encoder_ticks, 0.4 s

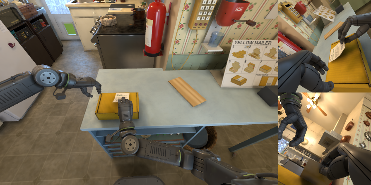R joints 22 13 -74 110 106 69 -89, 466 79 916, 89 22 -40, 42 -6 91, 0, tips 11 37 103, 17 43 105, 2 44 104, -9 37 101, -23 41 91. L joints 72 67 -75 111 97 -48 -21, 504 203 939, 7 -12 -99, -51 85 -14, 26, tips 12 -20 105, 17 -59 106, 3 -58 105, -10 -59 102, -23 -61 92. Torso joints 680. Base. Head -3 48. Camera 141 8 1349, 66 -4 -75, -5 -100 1
2301,2201,1208,3304,3250,2828,1032,0,11,37,103,17,43,105,2,44,104,-9,37,101,-23,41,91,2867,2811,1198,3315,3156,1501,1805,26,12,-20,105,17,-59,106,3,-58,105,-10,-59,102,-23,-61,92,680,0,0,2048,2017,2594

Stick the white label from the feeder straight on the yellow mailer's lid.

2284,2206,1186,3258,3187,2833,1097,0,13,55,95,16,24,94,4,36,99,-9,36,101,-23,41,91,2868,2809,1197,3312,3156,1500,1804,26,13,-20,105,17,-59,106,3,-58,106,-10,-59,102,-23,-61,92,680,0,0,2048,2016,2594
